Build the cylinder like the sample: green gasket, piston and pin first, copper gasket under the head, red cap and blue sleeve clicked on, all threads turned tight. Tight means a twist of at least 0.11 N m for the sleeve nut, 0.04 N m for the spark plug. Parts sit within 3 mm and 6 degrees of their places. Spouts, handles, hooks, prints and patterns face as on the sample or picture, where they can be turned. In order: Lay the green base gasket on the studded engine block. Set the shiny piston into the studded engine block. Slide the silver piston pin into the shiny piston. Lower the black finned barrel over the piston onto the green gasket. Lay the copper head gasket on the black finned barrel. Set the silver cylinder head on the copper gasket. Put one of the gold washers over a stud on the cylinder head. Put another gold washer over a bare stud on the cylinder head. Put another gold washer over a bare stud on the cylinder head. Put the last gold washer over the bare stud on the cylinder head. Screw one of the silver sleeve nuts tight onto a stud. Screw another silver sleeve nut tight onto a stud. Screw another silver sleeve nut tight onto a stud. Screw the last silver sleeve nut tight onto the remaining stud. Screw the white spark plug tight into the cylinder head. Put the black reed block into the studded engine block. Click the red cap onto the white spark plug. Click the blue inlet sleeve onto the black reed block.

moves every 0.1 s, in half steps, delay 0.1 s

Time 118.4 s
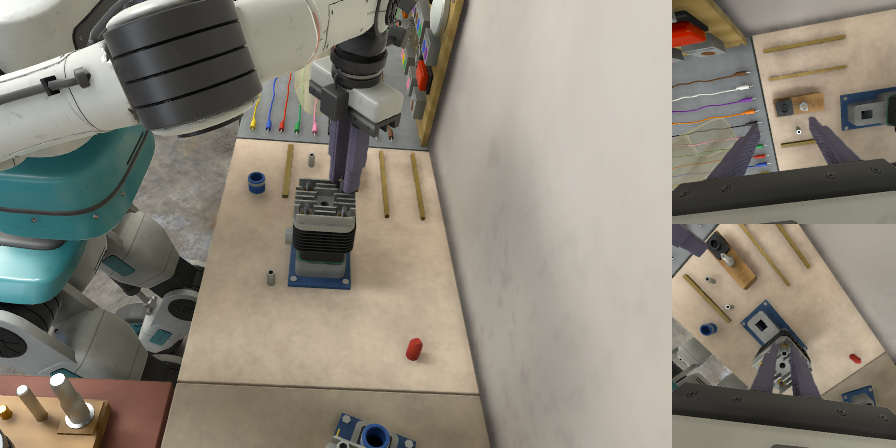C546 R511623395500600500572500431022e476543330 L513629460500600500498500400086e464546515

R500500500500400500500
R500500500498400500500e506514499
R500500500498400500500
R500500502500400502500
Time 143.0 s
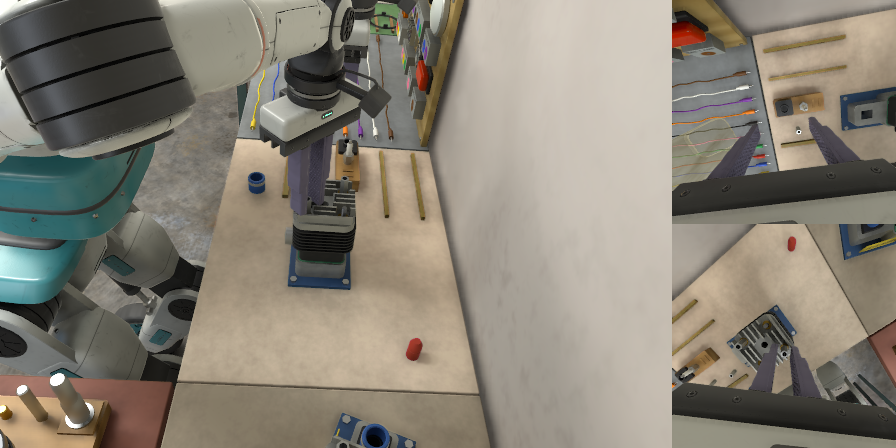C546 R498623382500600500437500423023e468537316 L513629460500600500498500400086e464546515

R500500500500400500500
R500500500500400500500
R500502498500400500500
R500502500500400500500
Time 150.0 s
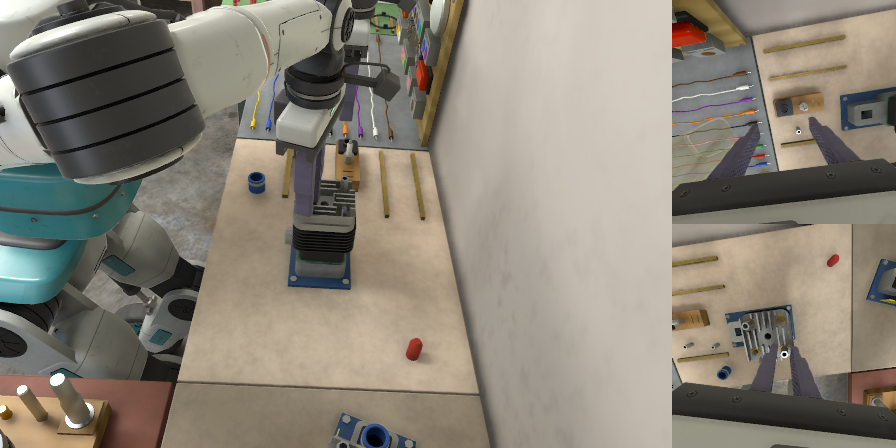C546 R498623382500600500481500402023e470541314 L513629460500600500498500400086e464546515

R500500500500400500500
R500500500500402500500e505516495
R500500500500402500500
R500500500500400500500
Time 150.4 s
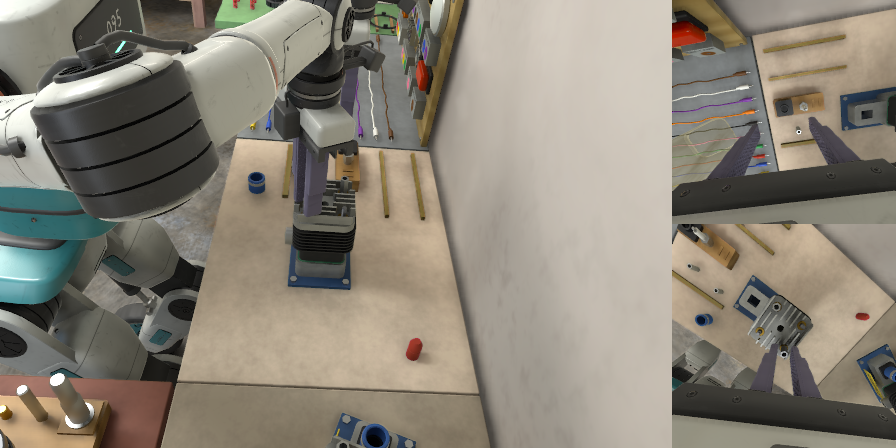C546 R498623382500600500554500416023e471546313 L513629460500600500498500400086e464546515

R500502500500400500500
R500500500500400500500e503512495
R500500500500400500500
R500500500500400500500
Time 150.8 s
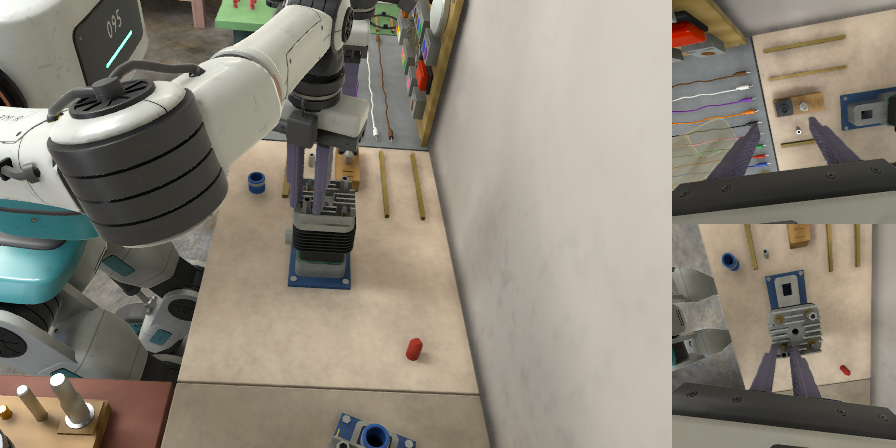C546 R498623382500600500598500478023e473550312 L513629460500600500498500400086e464546515

R500500500500402500500
R500500500500402500500
R500500500500400500500e504512501
R500500500498400500500
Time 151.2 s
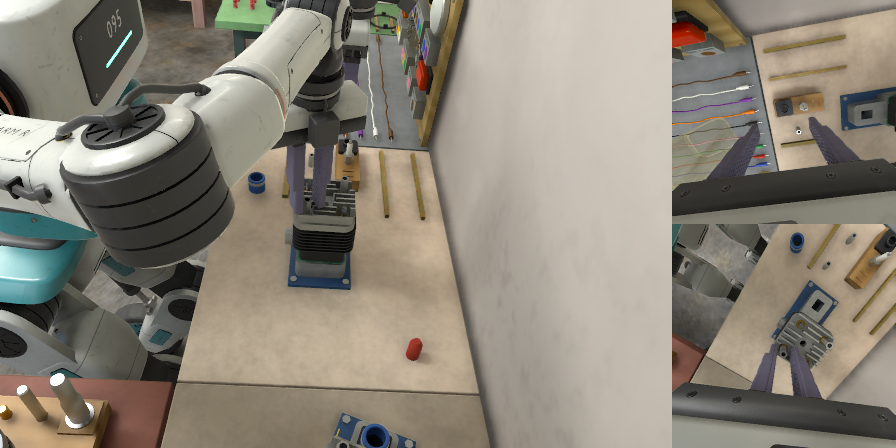C546 R498623382500600500586499552023e474554311 L513629460500600500498500400086e464546515

R500500500498400500500
R500502500500400500500
R500500500500400500500e502510500
R500500500500404500500
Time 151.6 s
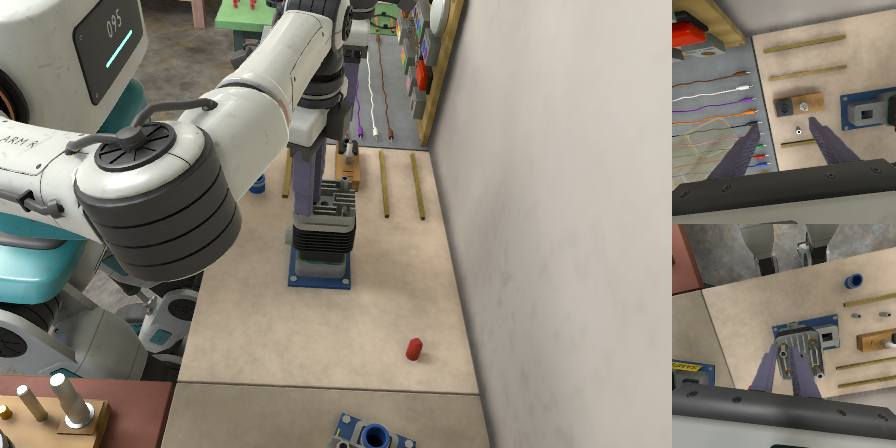C546 R498623382500600500525500597023e475558311 L513629460500600500498500400086e464546515

R500500500500420500500
R500500500498440500478
R500500500498466500500
R500500502500486500500
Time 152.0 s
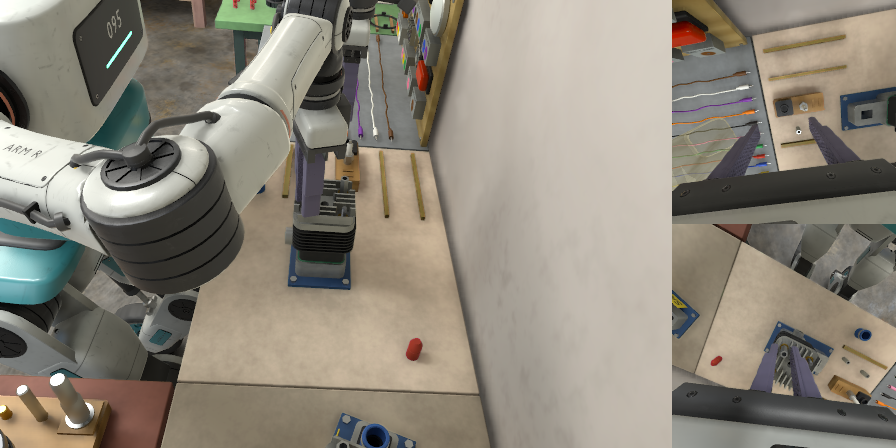C546 R498623382500600500464500593023e475560311 L513629460500600500498500400086e464546515

R500500500500498500500
R500500500500512500500
R498500500500550500500e498490500
R498500500500588500500
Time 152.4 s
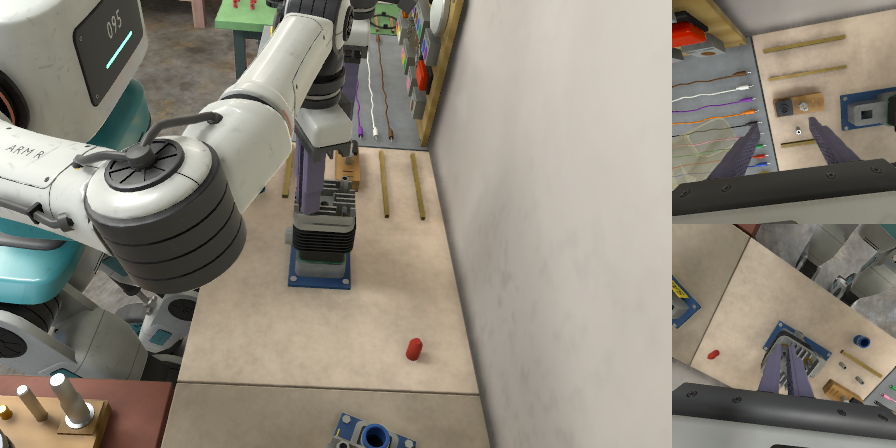C546 R498623382500600500462500593011e475560311 L513629460500600500498500400086e464546514

R498500500500604500500
R498500500500608500500e493480498
R499500502502608500500
R499500502500608500500
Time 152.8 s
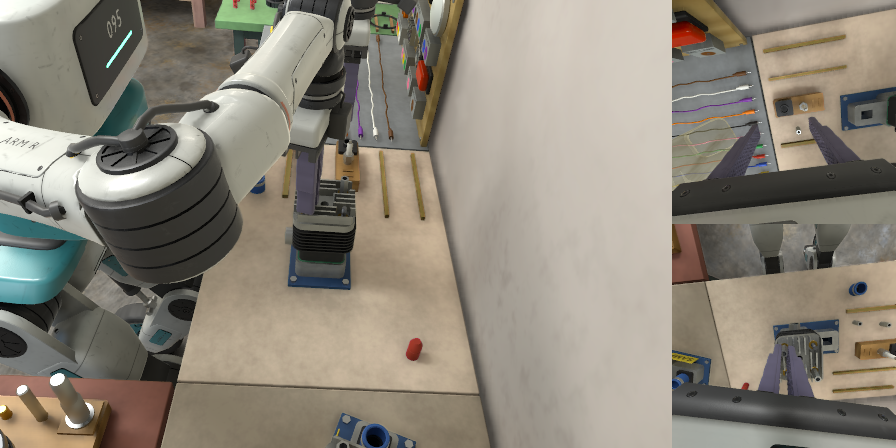C546 R498623382500600500535500594011e474556311 L513629460500600500498500400086e464546514

R499500502500608500500
R499500502500608500500
R499500502500606500500e495478503
R500500502500606498500
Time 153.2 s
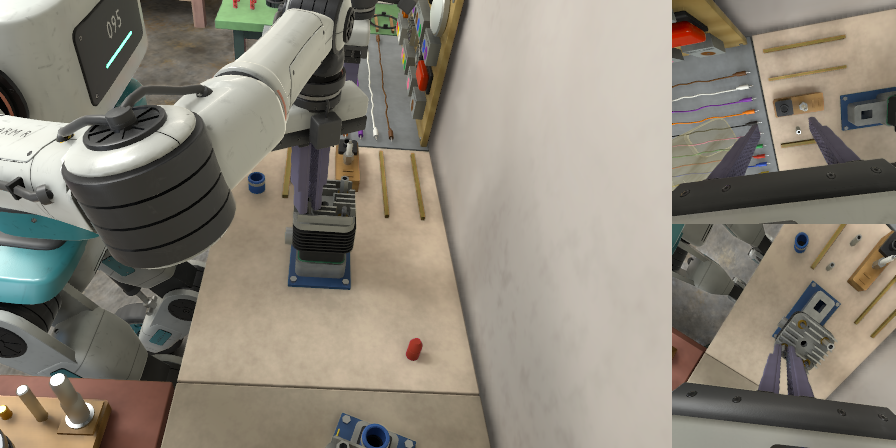C546 R498623382500600500593500537011e474554311 L513629460500600500498500400086e464546514

R501500504500608498500
R501500504500608500500
R501500504500608500500e493478506
R501500504500608498500
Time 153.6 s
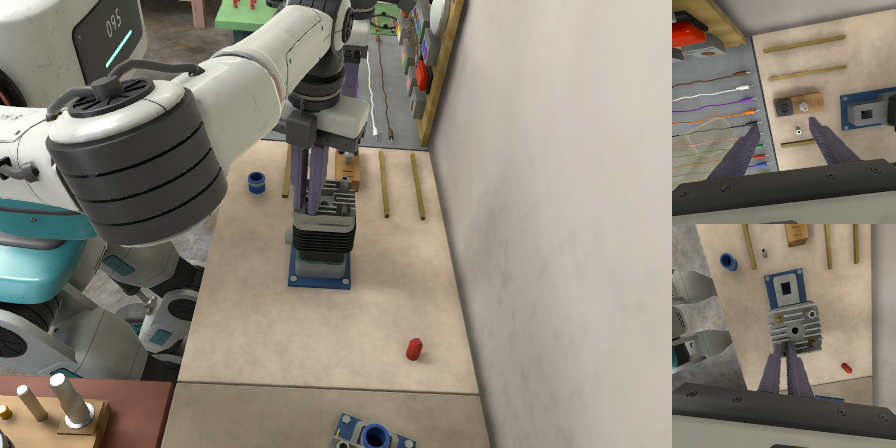C546 R498623382500600500590500457011e472549312 L513629460500600500498500400086e464546514

R503500503500606498500
R502500501500606498500
R502500501500608498500e491476506
R502500501500608498500
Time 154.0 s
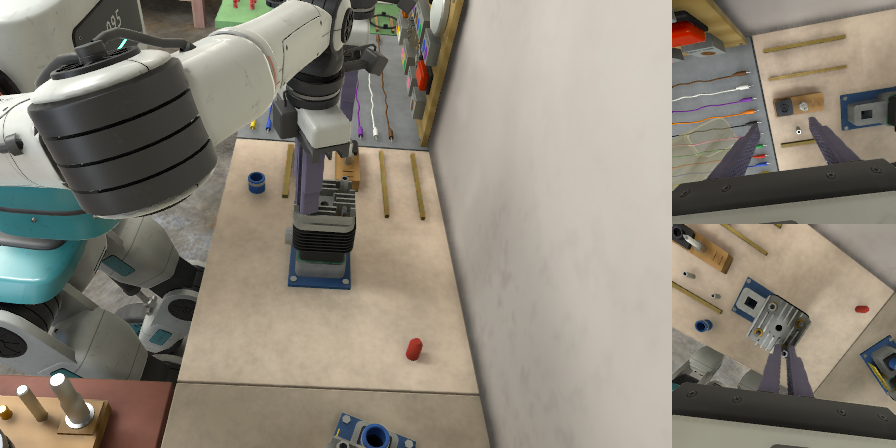C546 R498623382500600500529500404011e471545313 L513629460500600500498500400086e464546514

R502500501500608498500
R502500501500608498500e490472511
R502500501500606498500
R502500500500606498500
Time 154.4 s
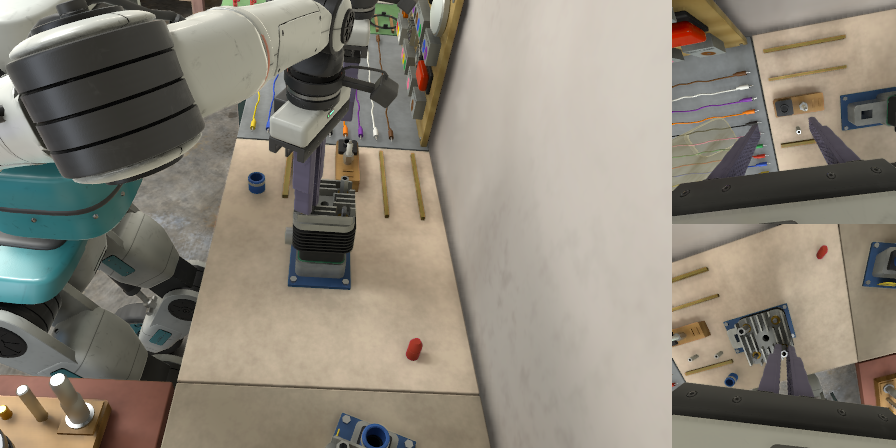C546 R498623382499600500449500414011e469540315 L513628460500600500498500400086e464546514

R502500500500608498500
R502500500498604499500e486468518
R502500500498586500500
R502500500500566500512
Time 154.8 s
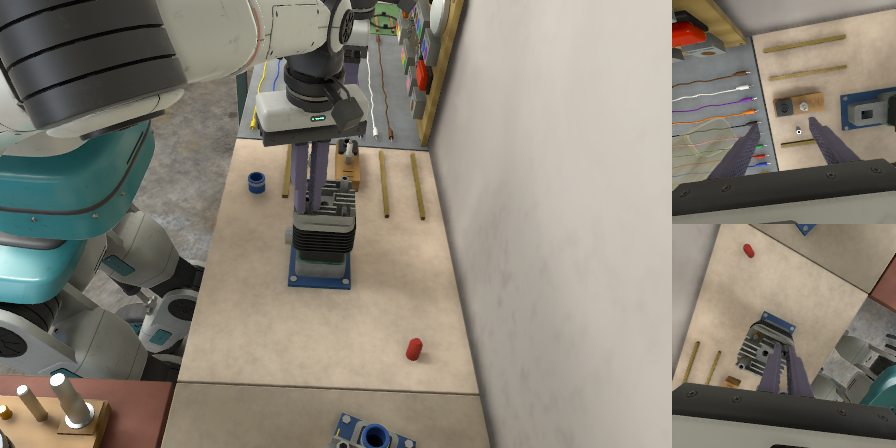C546 R498623382500600500402500478011e466534318 L513629460500600500498500400086e464546515

R502500500500538500500
R500500500498514500500
hold
hold
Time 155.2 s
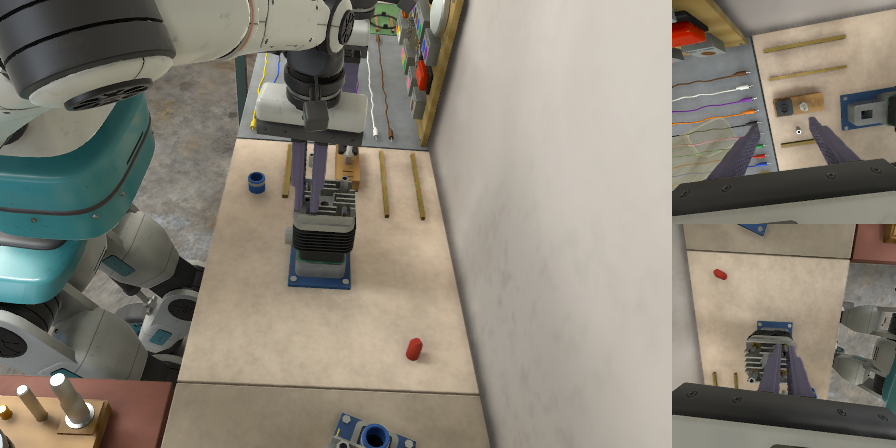C546 R498623382500600500401500511014e465531319 L513629460500600500498500400086e464546514

R500500500500500500500
hold
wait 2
R500500500500456500500
R500500500500414500500
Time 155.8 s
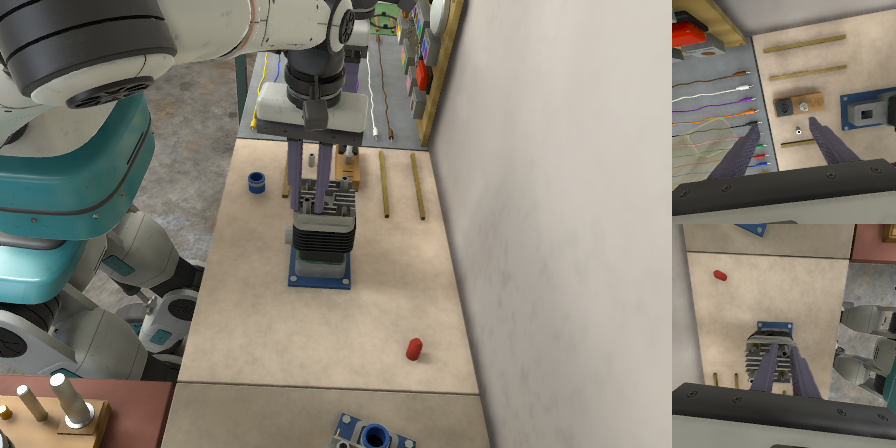C546 R498623382500600500401500511023e465531319 L513629460500600500498500400086e464546514

R500502498500402500500
R500500500500400500500
R500500500500400500500e508520490
R500500500500402500500
